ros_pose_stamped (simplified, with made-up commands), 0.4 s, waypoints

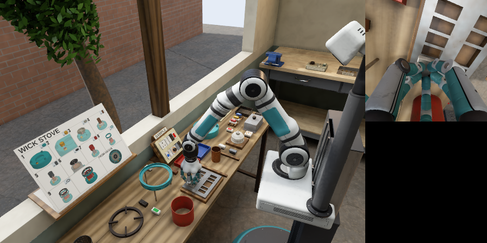R 508 77 63, 0 0 -100, -67 74 0, 17, tips 0 -16 146, 16 -5 146, 9 14 146, -10 13 146, -16 -5 146. Base. Camera 134 960 1056, 35 -76 -54, -92 -39 -5
pose: {position: {x: 0.5077, y: 0.0766, z: 0.0627}, orientation: {x: -0.360, y: 0.933, z: 0.000, w: 0.000}}
gripper: {position: 0.0170}
thumb: {thumb_x: 0.0000, thumb_y: -0.0163, thumb_z: 0.1464}
index: {index_x: 0.0158, index_y: -0.0050, index_z: 0.1464}
middle: {middle_x: 0.0093, middle_y: 0.0138, middle_z: 0.1465}
ring: {ring_x: -0.0098, ring_y: 0.0134, ring_z: 0.1464}
little: {little_x: -0.0155, little_y: -0.0052, little_z: 0.1464}
base: {forward: 0.0000, left: 0.0000, turn_left: 0.000}

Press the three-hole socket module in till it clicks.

pose: {position: {x: 0.5057, y: 0.0761, z: 0.0473}, orientation: {x: -0.360, y: 0.933, z: 0.000, w: 0.000}}
gripper: {position: 0.0182}
thumb: {thumb_x: 0.0000, thumb_y: -0.0167, thumb_z: 0.1466}
index: {index_x: 0.0156, index_y: -0.0052, index_z: 0.1467}
middle: {middle_x: 0.0095, middle_y: 0.0141, middle_z: 0.1467}
ring: {ring_x: -0.0097, ring_y: 0.0133, ring_z: 0.1463}
little: {little_x: -0.0158, little_y: -0.0056, little_z: 0.1467}
